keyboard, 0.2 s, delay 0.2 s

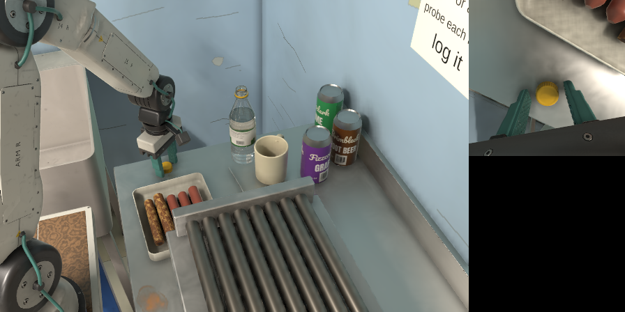R -202 832 865, 1 100 0, -49 0 -87, 46. Camera 846, -3 68 73, 100 4 0

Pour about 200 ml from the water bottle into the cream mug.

> d2 r19 k1 l2 z35
